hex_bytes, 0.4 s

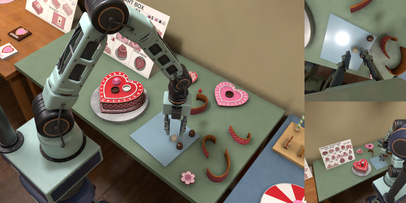R 80 1005 761, -1 100 1, 99 1 -10, 38. Base. Camera 1074, 0 74 67, 100 1 0

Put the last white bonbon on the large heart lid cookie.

7EA7FE8557FF7F37FFB94800800800
